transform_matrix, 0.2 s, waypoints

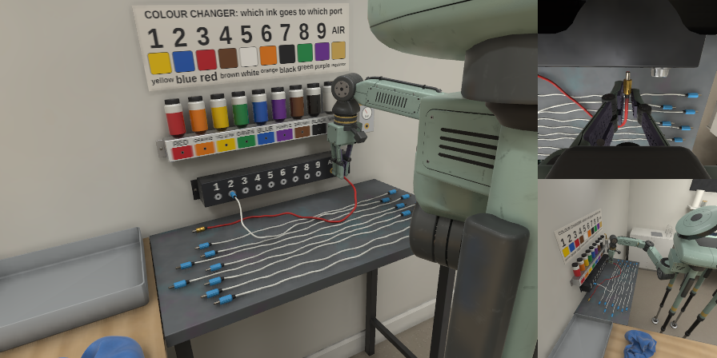R 745 -178 106, 12 0 -99, 0 -100 0, 12. Base. Camera -10 360 416, 88 -35 -33, -40 -91 -8
matrix: 0.993 0.002 0.117 0.745 0.001 -1.000 0.003 -0.178 0.117 -0.003 -0.993 0.106; gripper: 0.012
base: 0.000 0.000 0.000

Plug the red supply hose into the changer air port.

matrix: 0.993 0.001 0.117 0.747 0.001 -1.000 0.003 -0.178 0.117 -0.003 -0.993 0.106; gripper: 0.000
